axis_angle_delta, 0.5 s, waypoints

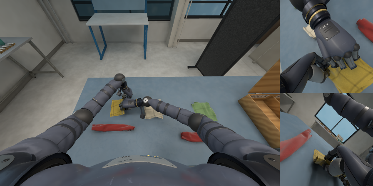R 450 130 40, 9 45 -89, 2 89 46, 1, tips 16 41 123, 21 56 125, 5 57 125, -13 53 122, -28 54 109. L 540 129 48, -1 46 -89, 2 89 46, 0, tips 17 -43 122, 20 -59 125, 4 -57 124, -12 -55 122, -28 -57 110. Base. Head 0 54. Camera 123 0 716, 58 0 -81, 0 -100 0

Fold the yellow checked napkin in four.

right position: 0.2 -3.8 -1.6; rotation: 1.00 -0.03 -0.02 2.5; gripper: 0.0; thumb: 0.0 0.3 0.0; index: 0.0 -0.3 -0.1; middle: 0.0 -0.1 0.0; ring: 0.0 0.1 0.0; little: 0.0 0.0 0.0
left position: 0.2 -4.0 -1.6; rotation: 0.99 -0.17 0.02 2.2; thumb: 0.0 -0.9 -0.4; index: 0.0 0.9 -0.3; middle: 0.0 0.2 -0.1; ring: 0.0 0.0 0.0; little: 0.0 0.0 0.0
base: 0.0 0.0 -0.1
head: -0.1 0.0
